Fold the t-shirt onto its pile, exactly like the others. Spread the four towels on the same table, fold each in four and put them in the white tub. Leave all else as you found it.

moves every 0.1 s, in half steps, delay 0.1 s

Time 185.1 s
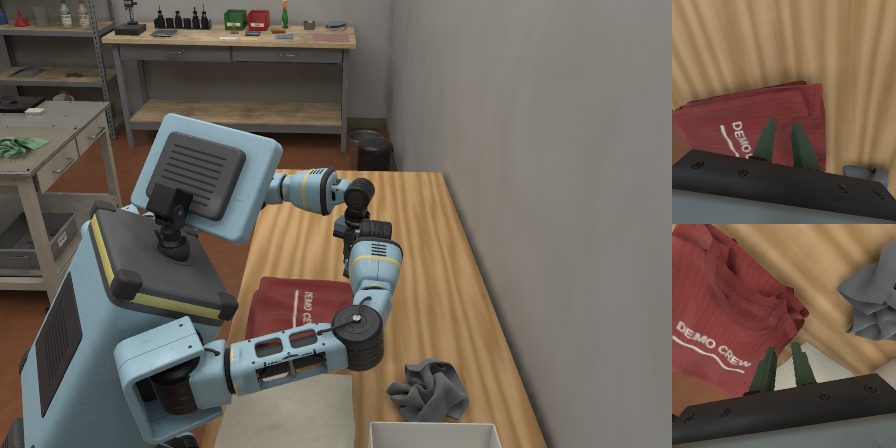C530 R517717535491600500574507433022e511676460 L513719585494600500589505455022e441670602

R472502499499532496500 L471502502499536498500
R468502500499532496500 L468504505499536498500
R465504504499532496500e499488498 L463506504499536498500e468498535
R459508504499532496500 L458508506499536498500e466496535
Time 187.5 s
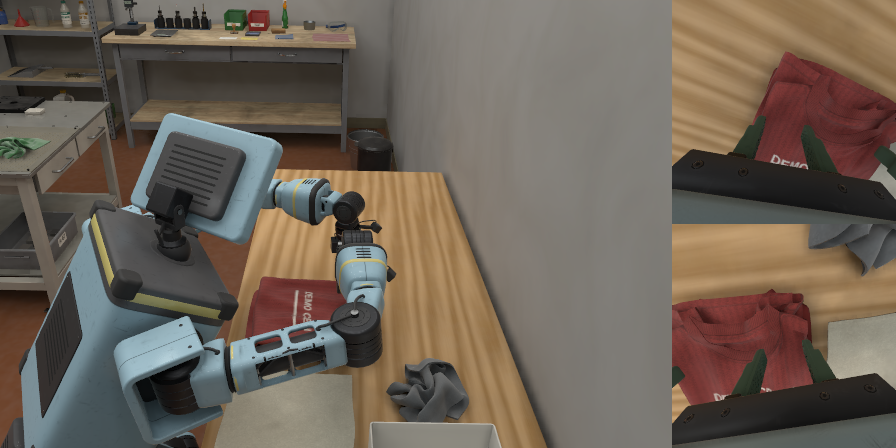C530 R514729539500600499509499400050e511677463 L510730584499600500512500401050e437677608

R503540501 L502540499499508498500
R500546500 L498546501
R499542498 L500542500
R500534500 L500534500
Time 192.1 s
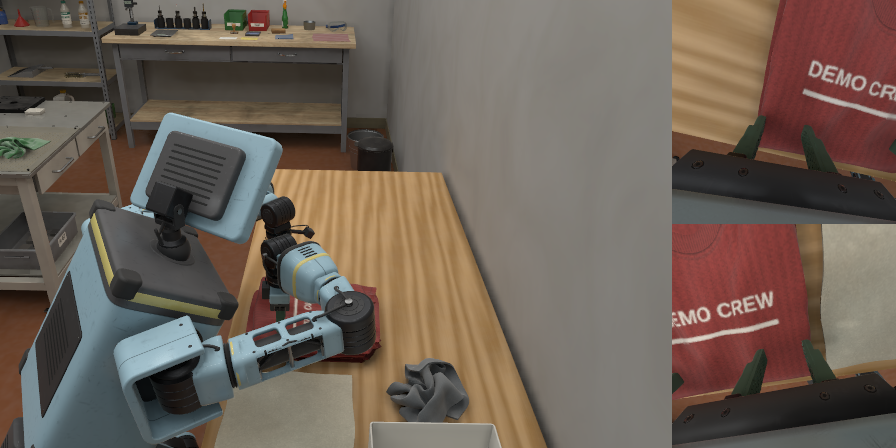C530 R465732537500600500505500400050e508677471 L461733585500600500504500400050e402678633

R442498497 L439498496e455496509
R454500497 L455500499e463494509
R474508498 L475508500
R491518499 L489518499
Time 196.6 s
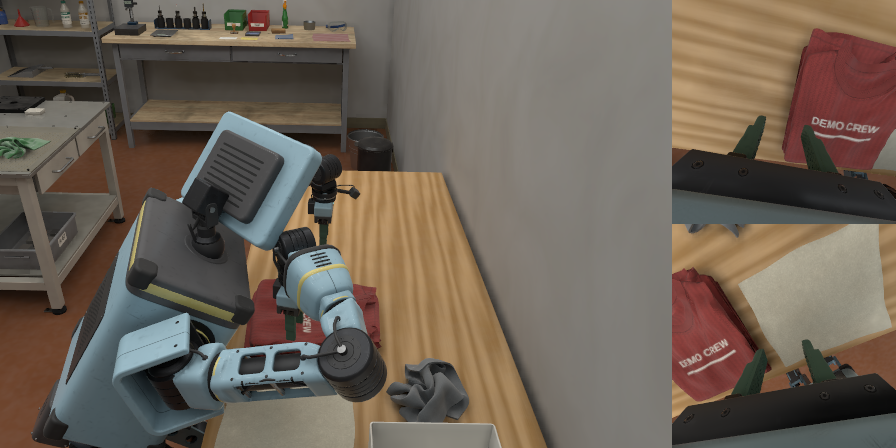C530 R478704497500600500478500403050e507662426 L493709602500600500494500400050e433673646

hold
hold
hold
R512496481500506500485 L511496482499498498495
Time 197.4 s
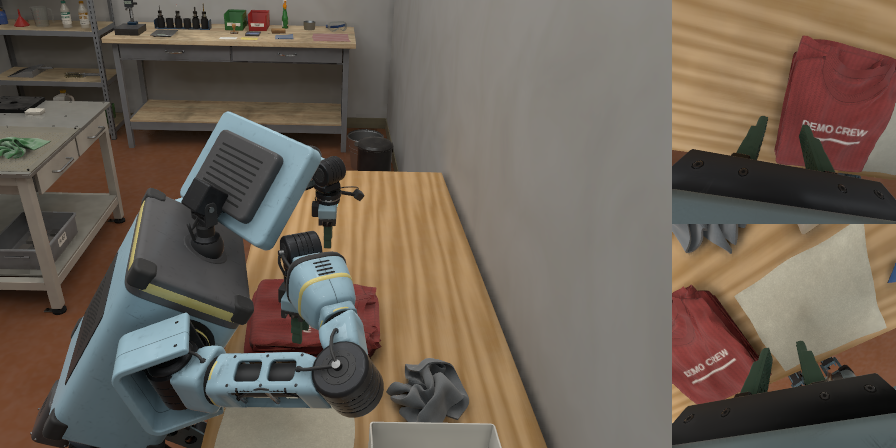C530 R483702490500600500470500405035e505664417 L498708595501600500496500400045e440671643

R554488424500528500500e460514416 L550492425501494496500
R555488428500528500500e461512429 L550494425501494496500e561478451
R553490433497526499500 L549496428498494494500e555478451
R551492444497528499500 L548496430498494494500
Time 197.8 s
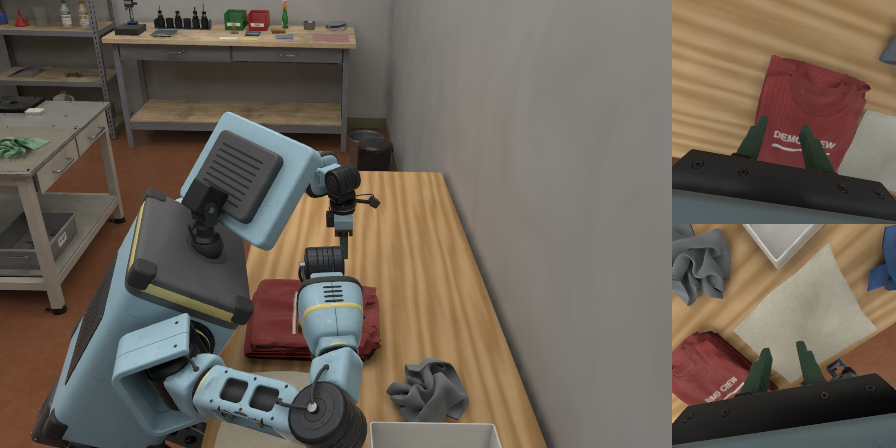C530 R495699473499600501451500413035e496667399 L509706578504600501500501400045e454667633

R549494453500528500500e473504465 L545498434500494494500
R548498462500528500500e476494474 L544500436500496494500
R545498470497530499500e484492484 L542500439501498496500
R542500475497532497500 L541504441501498496500
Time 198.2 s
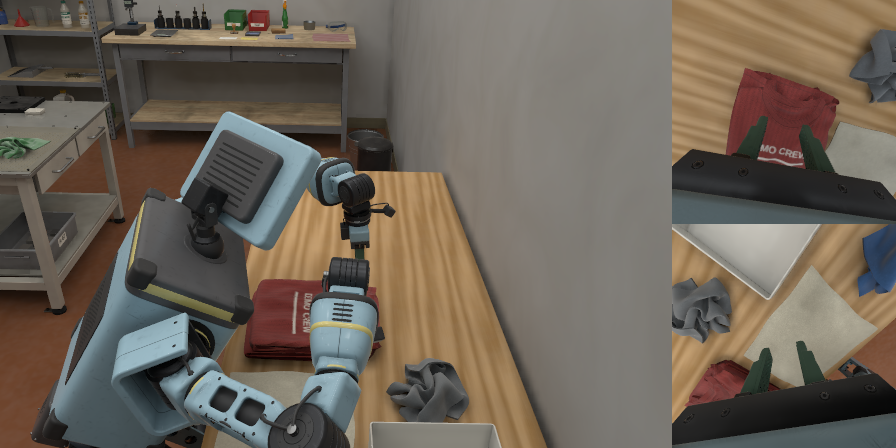C530 R506698462499600501433500425035e490668391 L519705563508600500505500400045e465664622

R543500477497534497500 L540506444
R543500479497534499500 L540508444499500496500
R542502479496532499500 L537512443500502494500
R540502480496532499500 L536514445
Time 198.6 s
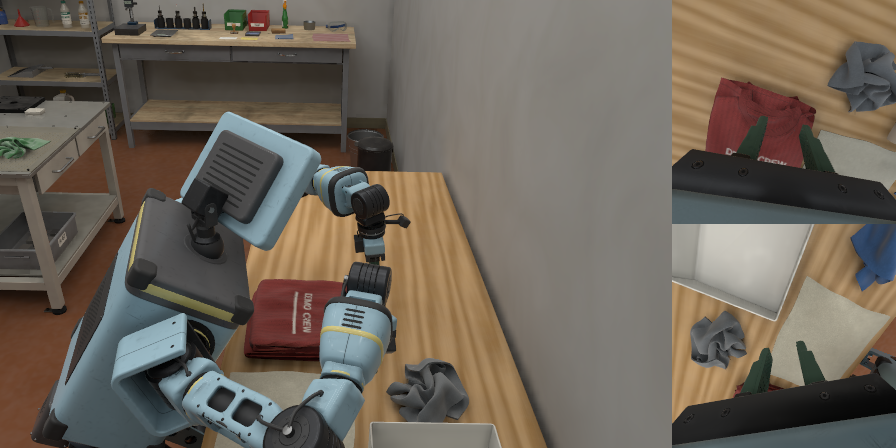C530 R516698457500600499417499445035e489668390 L528707550511599501505500400045e474664609

R540502482497534499500 L537516447501500496500e526500447
R539502484497534499500 L537520447
R537502485497532497500 L535520448499500496500
R535504486497532499500e499486504 L534524450498500494500
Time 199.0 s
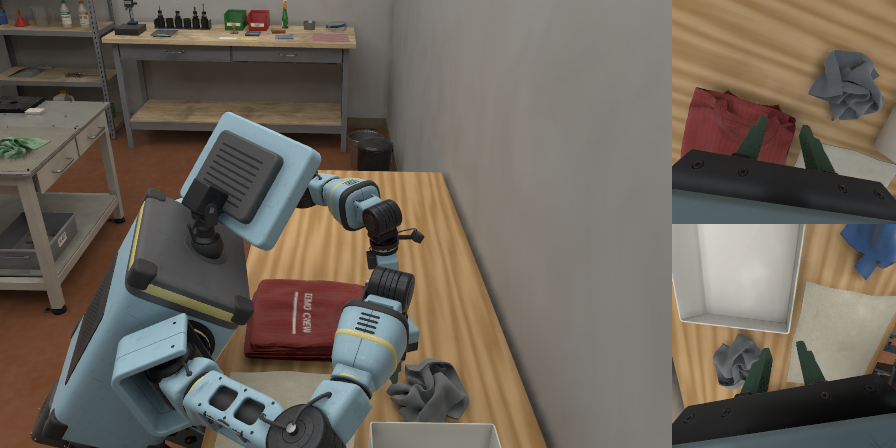C530 R524698453500600496405498468035e490669391 L536710538513599501505501400045e480665597

R536506488497534499500e498478505 L534526452500500494500
R535506490497534497500e503488508 L533528455
R534508488497532499500e508496510 L529532456501500496500
R533510491497532499500 L530534458
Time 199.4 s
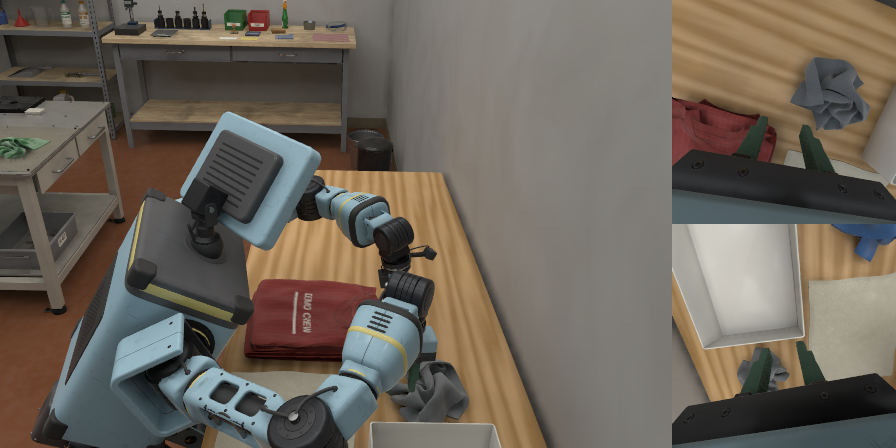C530 R532699450499600494400499493035e490666392 L543716527516599501505500400045e484668586

R530510494497532499500 L528534459501500496500
R527510497497530499500 L524534464501500496500
R523510498497526499500 L521530469499500496500
R519508500497520499500 L516524478499500496500
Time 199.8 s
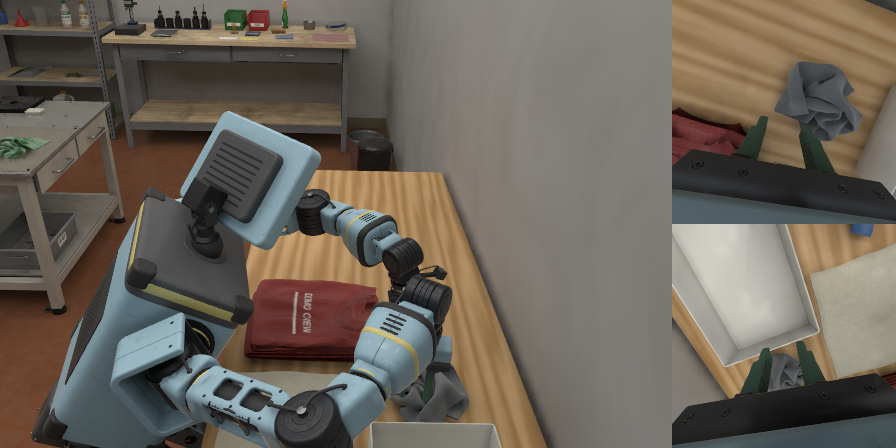C530 R539701448498600493402499518035e492666395 L549724518519598501505500400045e487672575

R513506500497514499500 L510518486
R506502500500508500500 L506508494
L501502497
R500500500500500500500 L500500500
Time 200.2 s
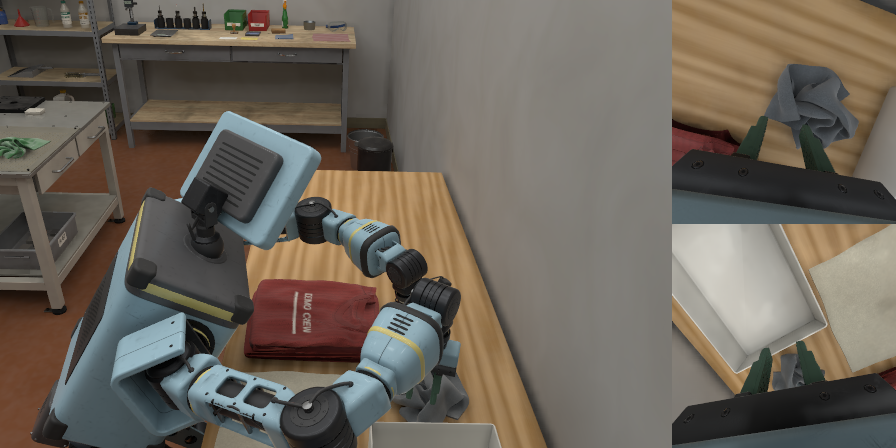C530 R542703448497600492404500529035e494666396 L552728514521598501505500400045e488675571

hold
hold
hold
L498508494500500500493
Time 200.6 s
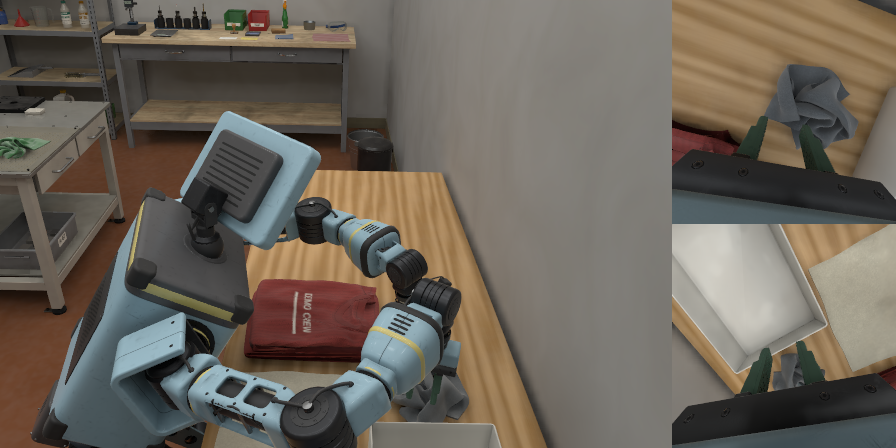C530 R542703448497600492404500529035e494666396 L552728514521598501505500400045e488675571

L497516486
L498524482
L497528480
L496532482
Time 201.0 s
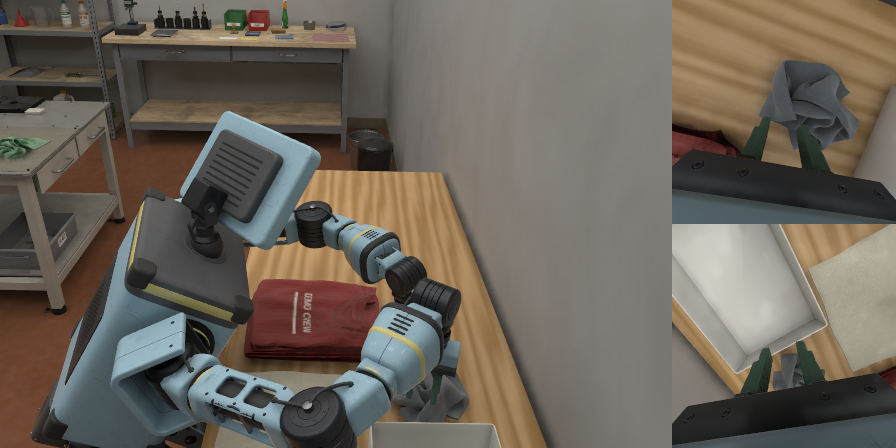C530 R542703448497600492404500529035e494666396 L551732511521598501505500400038e488677569

L498536488e501514491
L501538496e501510496
L499538498e503518497
L497536499e502518499
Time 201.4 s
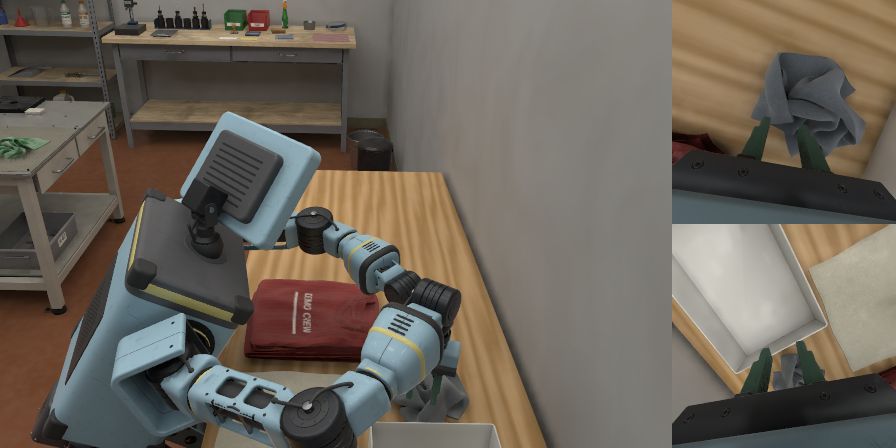C530 R542703448497600492404500529035e494666396 L551740509521598501505500400038e488680567

L500534500e502520499
L501526502e502514499
L500520500
L500508500
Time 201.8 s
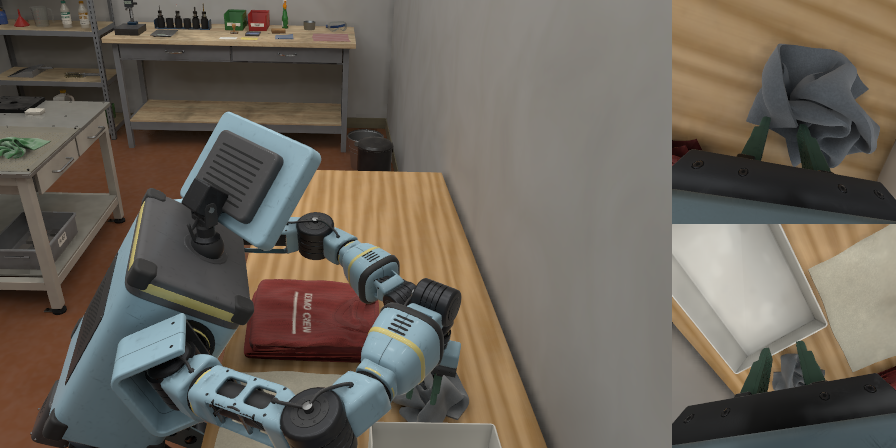C530 R542703448497600492404500529035e494666396 L551746509521598501505500400038e488684567

hold
L500500500
hold
L500500500500500500490
L499500504
L500500506
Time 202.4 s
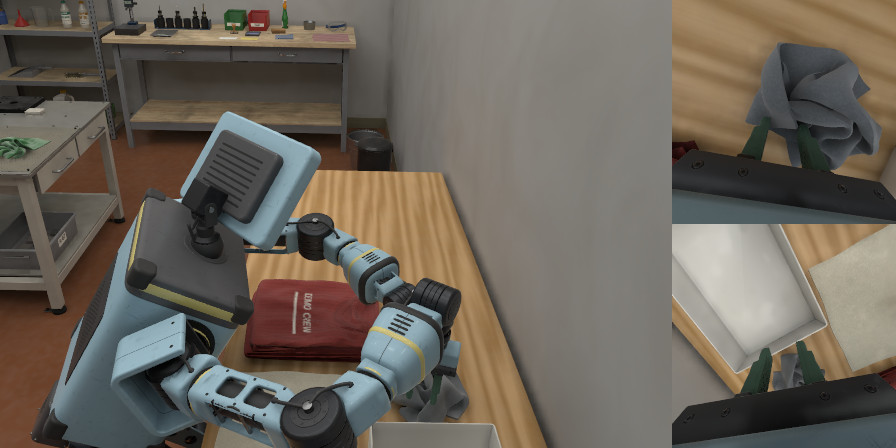C530 R542703448497600492404500529035e494666396 L550747509521598501505500400037e488685567

L499500504500500500497
hold
hold
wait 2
L501500502500500500490
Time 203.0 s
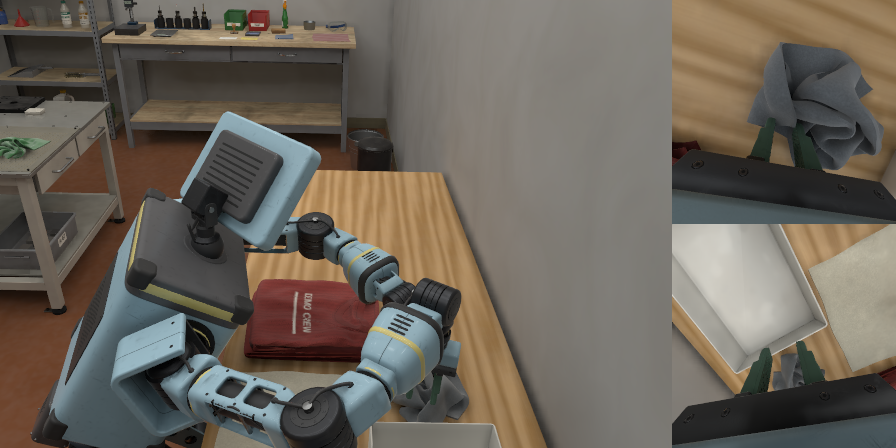C530 R542703448497600492404500529035e494666396 L550747510521598501505500400025e488685568

L501500504
L499500504
hold
hold
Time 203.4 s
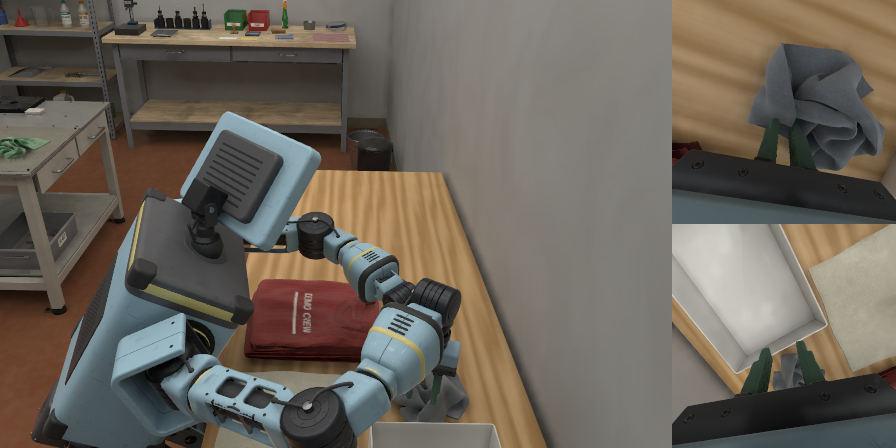C530 R542703448497600492404500529035e494666396 L550747511521598501505500400015e488685568

hold
L501500502500500500492
L499500504500500500492
L499500504
L501500502500500500495
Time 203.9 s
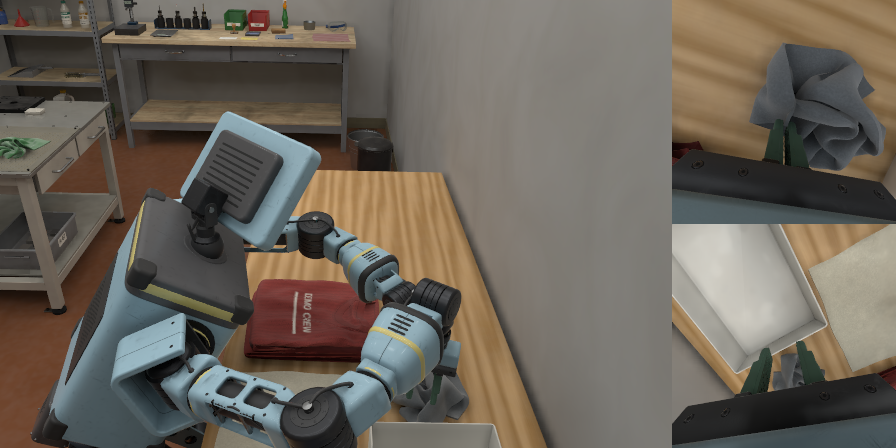C530 R542703448497600492404500529035e494666396 L550747511521598501505500400004e488685569

hold
hold
hold
R503502501500506500500 L501488502502506499500
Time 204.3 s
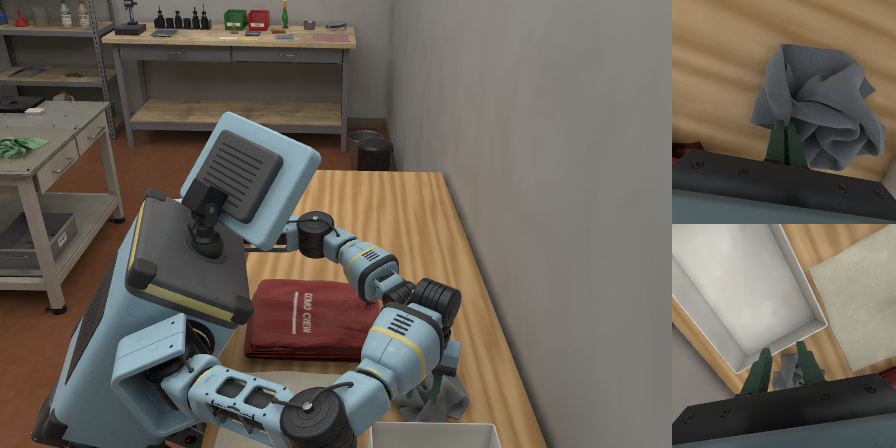C530 R542703448497600492404500529035e494666396 L550747511521598501505500400002e488685569

R506504504500512500500 L501476504504512501500
R511506507500518500500 L501468508504516501500
R513508508500522500500 L501466510504520501500
R516508509498524501500 L503464514506524500500
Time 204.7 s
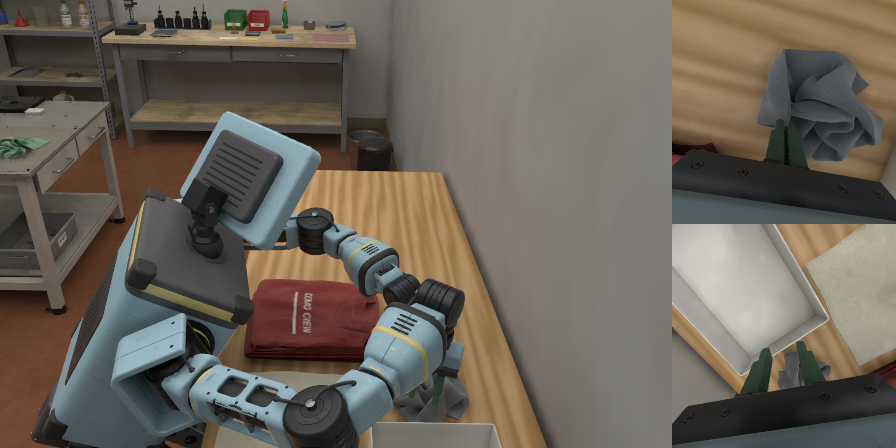C530 R544704449496600492408500539035e495666398 L551742513521598501495502400002e488682570

R517508511498526501500 L503466516506526500500
R517510513500524500500 L502472518505528502500
R515510514500520500500 L503478520505528502500
R517508511498520501500e508492518 L505482520507528502500
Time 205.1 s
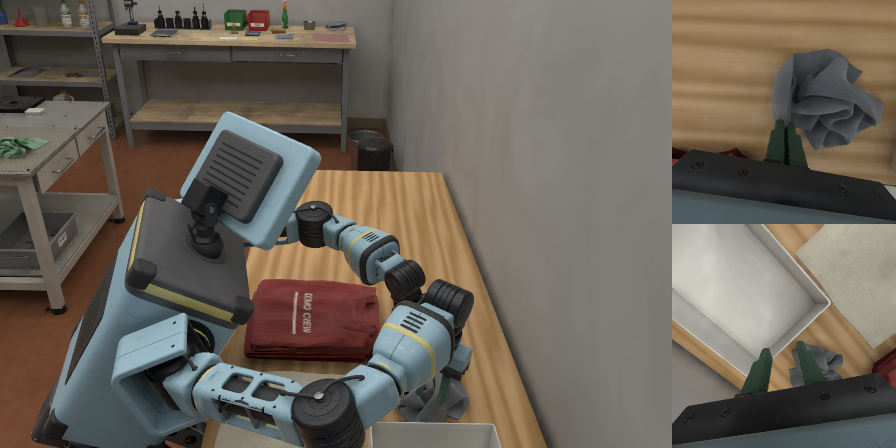C530 R547706452494600493417500556035e497667401 L551735516520598501475506403002e488679573

R517508513498520501500 L505484521507530502500
R518506515498518501500 L504484524505530502500
R516508516498518501500 L505486526504530501500e496486520
R516508516498518501500 L505488528506530500500
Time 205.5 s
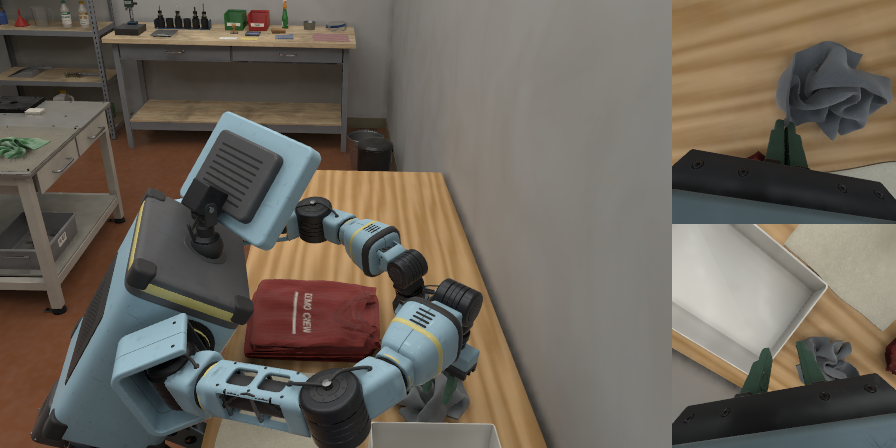C530 R551707455492599492426500567035e500666406 L552731521519598501454510412002e488677576

R516508516498518501500 L506488530507530502500
R516508516498518501500 L506492530505528502500
R517506518498518501500 L507492532505528502500
R517506518499518503500 L507494532505528502500
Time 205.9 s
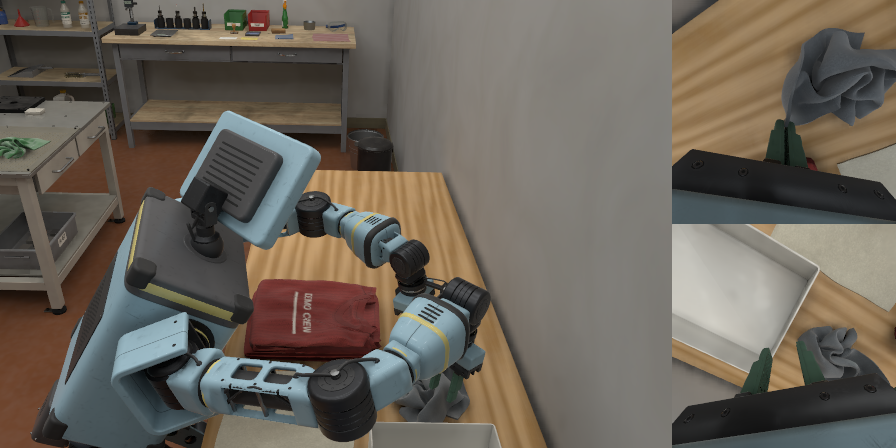C530 R555709458490599492436500577035e503666411 L554729528519598501436513425002e487675580

R514506516499516503500 L506496530504524501500
R510504511498512501500 L506498523504518501500
R507502508498508501500 L503500516504514501500
R504502505
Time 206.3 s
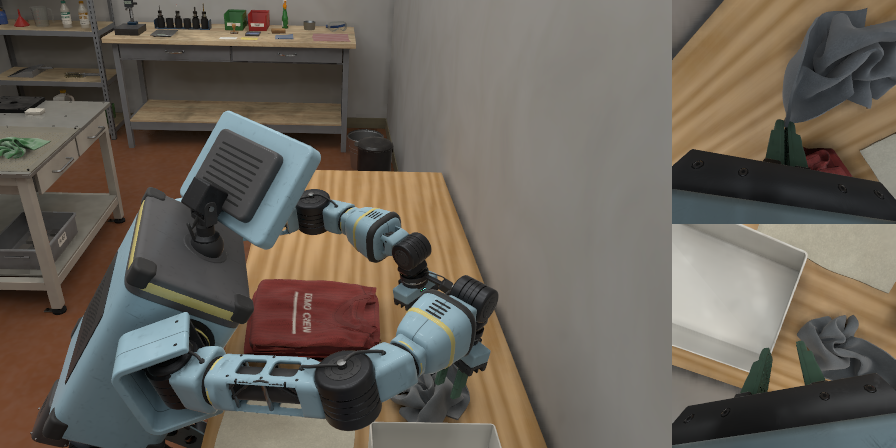C530 R558710461488599492445500584035e505666417 L555728534518598501424514437002e486676583

hold
hold
hold
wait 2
R508500516502506495493
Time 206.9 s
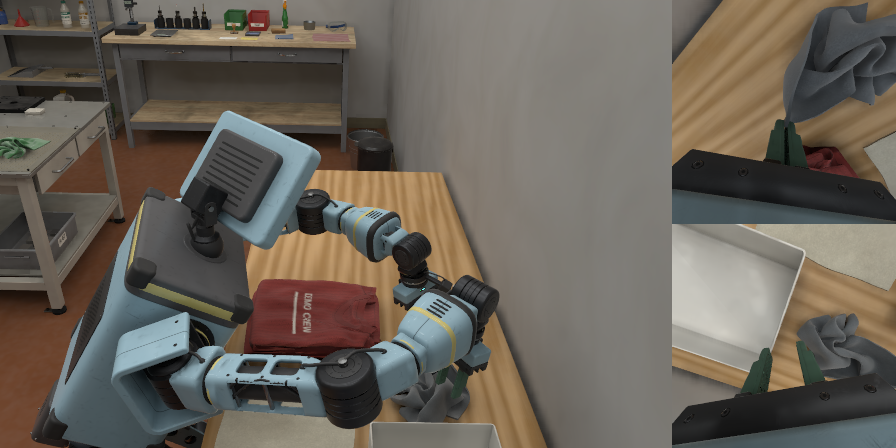C530 R558710462488599492446500584035e506666418 L555729534518598502423515438002e486676584

R518502534503512490500
R525506548504516488500 L501500502
R528510556505520483500
R529514560506524481500
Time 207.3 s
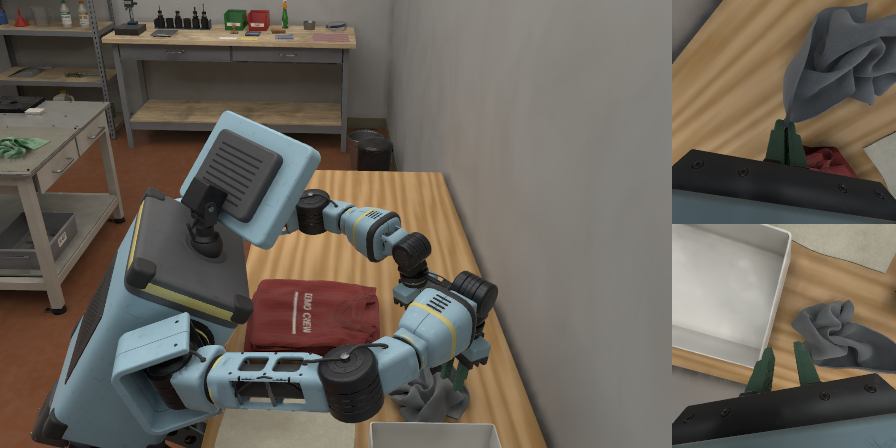C530 R561711468493600495453501588028e507666422 L555729534518598502423515438002e486676584

R530518555508526480500
R526524546508526480500
R521528535507524483500
R515532524504518488500
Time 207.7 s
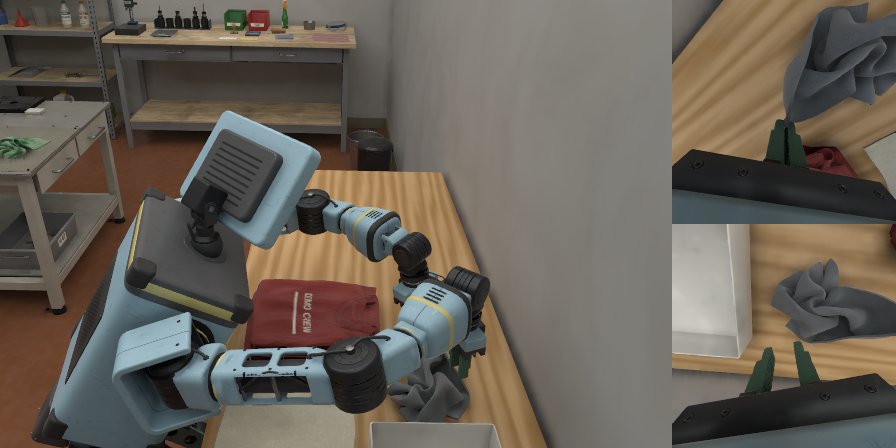C530 R568715480507600500471502596028e509668427 L555729535518598502423515438002e486676584

R512540517502514495500
R508552512500512500500
R508560510501510502500
R505564507501508502500
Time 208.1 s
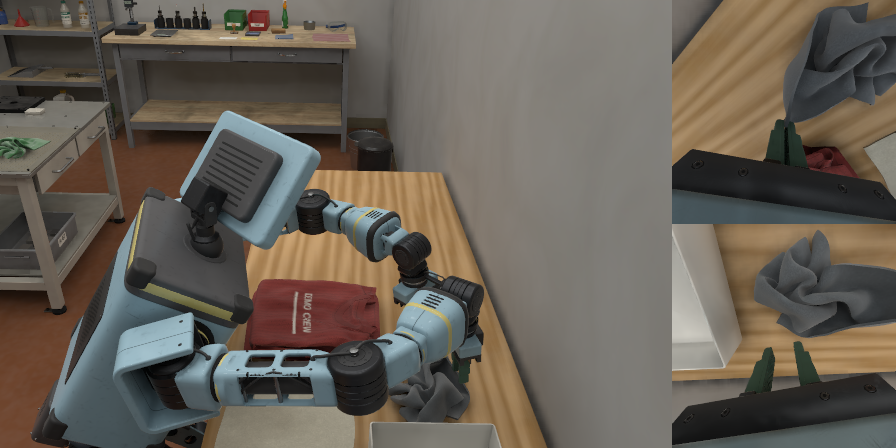C530 R571724484512599500483502599028e510672429 L555729534518598502423515438002e486676584

R504562505502508499500
R501552502502506499500
R500538500501504502500
R500518500
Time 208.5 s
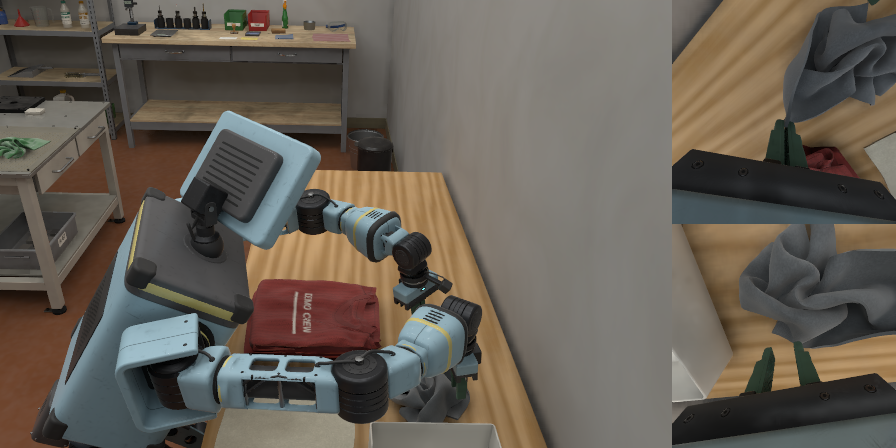C530 R572737486511599501489501599028e511679431 L555729534518598502423515438002e486676584

hold
R500500500
hold
R500500500500502500500
R502500499500508500500
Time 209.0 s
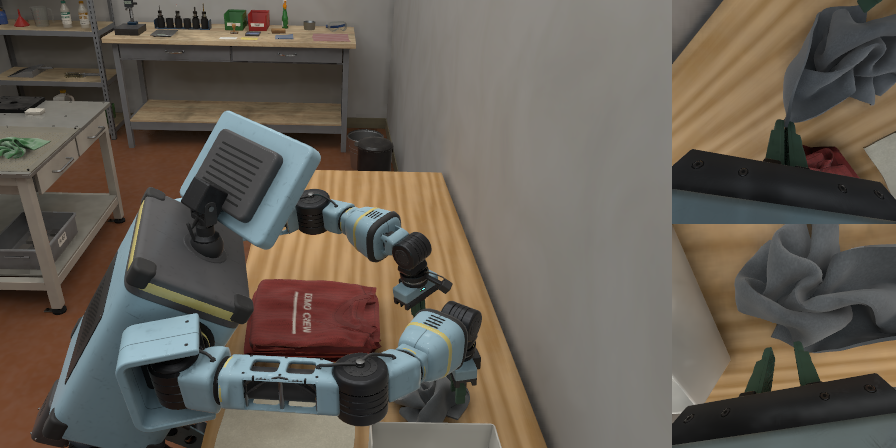C530 R572740486511599501489501599028e511680431 L555729534518598502423515438002e486676584

R504500499501514502500
R506502498501522504500
R506504500500528506500
R506508500500532506500
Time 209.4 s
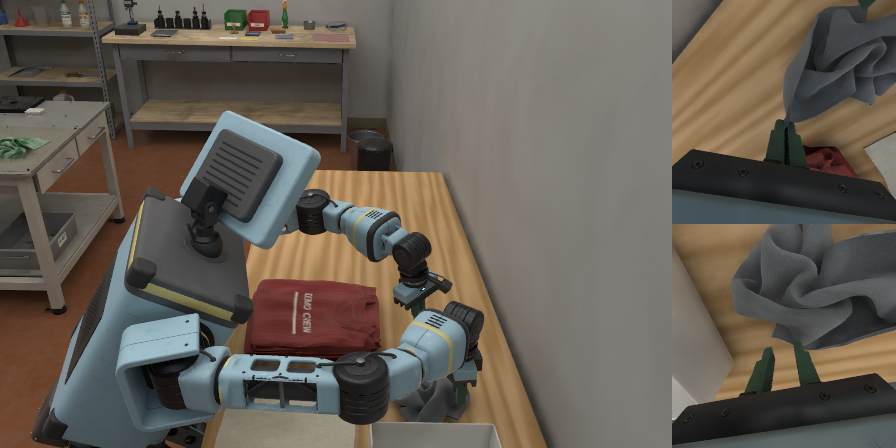C530 R572740485509600500500500600028e512680432 L555729534518598502423515438002e486676584

R506510500502534506500
R504514501503534508500
R503516501501534508500
R502518499500534506500
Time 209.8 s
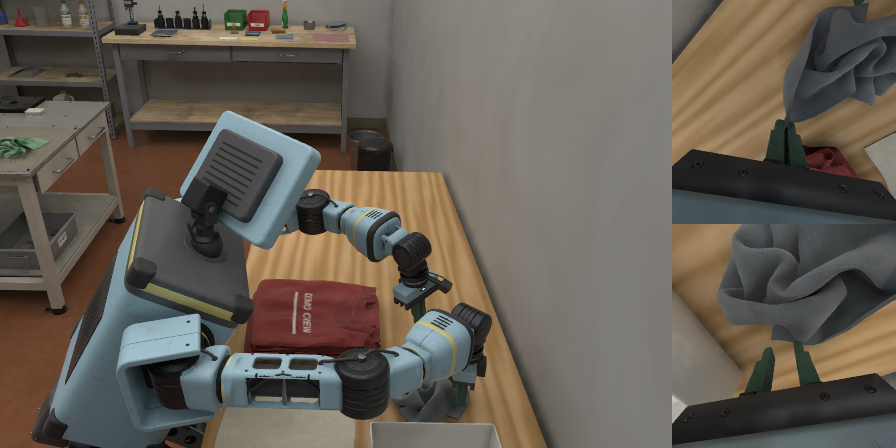C530 R574742485504600500526499597028e512682437 L555729534518598502423515438002e486676584

R500520500501534504500
R499528498501530502500
R499534498500524500500e501506502
R500530500500520500500e501506504
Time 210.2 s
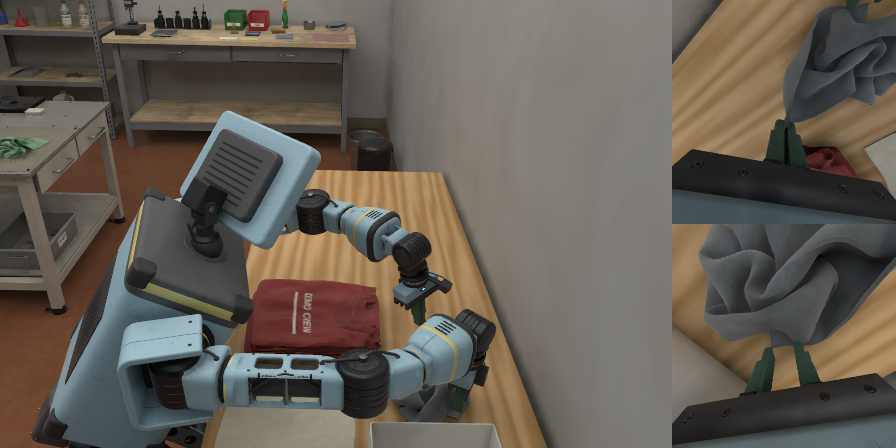C530 R574747485500600500549500587028e513685439 L555729534518598502423515438002e486676584

R501520502500514500500
R500512500 L500498500
hold
R500500500
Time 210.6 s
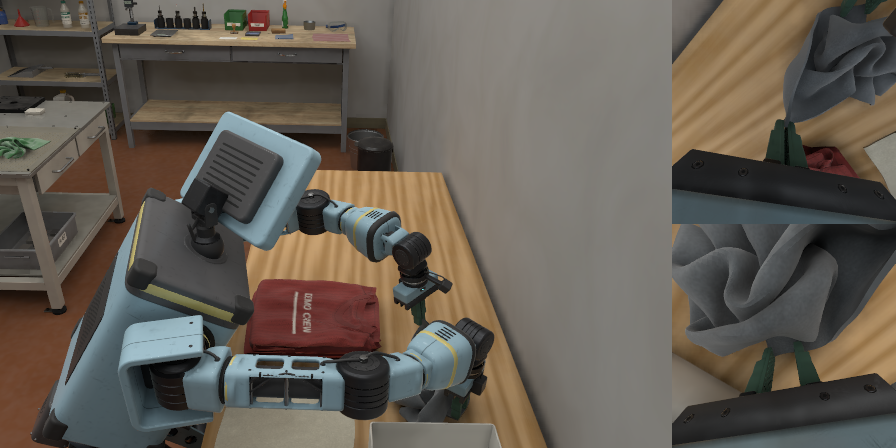C530 R574752485500600500558500581028e513687440 L555728535518598502423515438002e486676584

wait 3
R500502500
R500504500
R500506500
R500506500
